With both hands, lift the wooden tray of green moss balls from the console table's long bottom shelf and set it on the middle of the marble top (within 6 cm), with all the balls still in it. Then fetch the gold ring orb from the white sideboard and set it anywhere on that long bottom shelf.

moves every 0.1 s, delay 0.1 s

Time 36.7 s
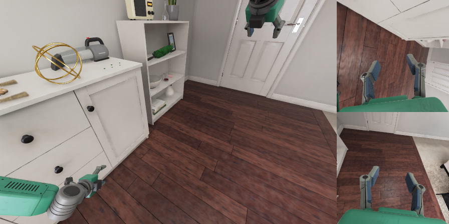C536 R584508371559558556569500428065e611485279 L420656323501568573501427568064e357563270 E500536

B499522578
B499522575
B499521573
B499520571
B500520569
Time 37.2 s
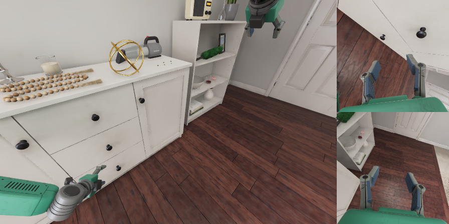C536 R584508371559558556569500428065e611485279 L420656323502568573501427568064e357563270 E500536

B500519566
B500518563
B499518561
B499517559
B500516556
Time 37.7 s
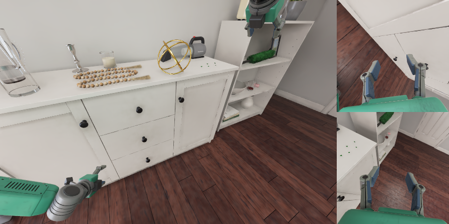C536 R584508371559558556569500428065e611485279 L420656323501568573501427568064e357563270 E500536

B500515553
B500514549
B500513546
B500512543
B500512540
